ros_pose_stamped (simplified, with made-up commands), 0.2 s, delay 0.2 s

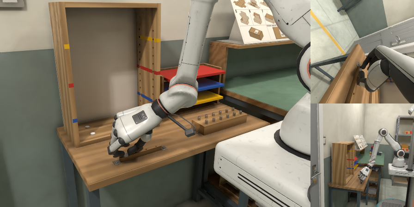R 515 255 22, 49 7 -87, 0 100 8, 0, tips 24 50 154, 26 81 157, 9 62 100, -14 58 89, -30 56 81. Base. Camera -181 561 480, 80 -49 -35, -52 -85 0
pose: {position: {x: 0.5149, y: 0.2553, z: 0.0223}, orientation: {x: 0.011, y: 0.967, z: 0.039, w: 0.253}}
gripper: {position: 0.0004}
thumb: {thumb_x: 0.0241, thumb_y: 0.0498, thumb_z: 0.1543}
index: {index_x: 0.0256, index_y: 0.0811, index_z: 0.1568}
middle: {middle_x: 0.0093, middle_y: 0.0619, middle_z: 0.1003}
ring: {ring_x: -0.0137, ring_y: 0.0579, ring_z: 0.0891}
little: {little_x: -0.0300, little_y: 0.0564, little_z: 0.0806}
base: {forward: 0.0000, left: 0.0000, turn_left: 0.000}

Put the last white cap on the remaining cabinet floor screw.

pose: {position: {x: 0.5142, y: 0.2551, z: 0.0239}, orientation: {x: 0.011, y: 0.967, z: 0.039, w: 0.253}}
gripper: {position: 0.0000}
thumb: {thumb_x: 0.0242, thumb_y: 0.0522, thumb_z: 0.1535}
index: {index_x: 0.0256, index_y: 0.0786, index_z: 0.1557}
middle: {middle_x: 0.0092, middle_y: 0.0618, middle_z: 0.0997}
ring: {ring_x: -0.0138, ring_y: 0.0580, ring_z: 0.0889}
little: {little_x: -0.0302, little_y: 0.0565, little_z: 0.0811}
